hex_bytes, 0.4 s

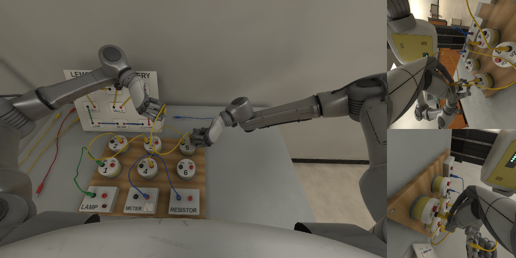R -11 497 316, -89 42 19, -20 1 -98, 0, tips 18 40 123, 19 61 124, 7 49 68, -11 46 60. L -109 389 355, 74 67 8, -11 0 99, 0, tips 18 -41 122, 20 -63 124, 7 -49 68, -11 -47 60. Base. Camera 616, 0 81 59, 100 0 0

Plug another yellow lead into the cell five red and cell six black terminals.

82B80C817800800800FFF800800800800800800800800800800800800800800800800800800FEF800800800800800800800800800800800800800800800
